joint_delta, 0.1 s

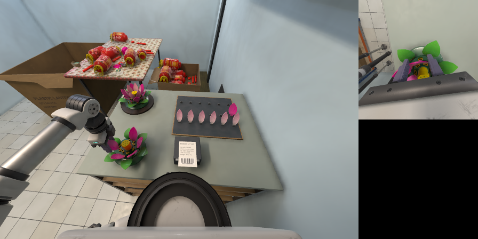R joints -109 96 86 123 85 94 66, 503 308 88, -5 6 -100, 98 17 -4, 47. Torso joints 582. Base. Head 0 50. Camera 247 0 569, 64 0 -77, 0 -100 0

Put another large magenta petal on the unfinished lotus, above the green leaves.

R501498503500503498500494 B500500500
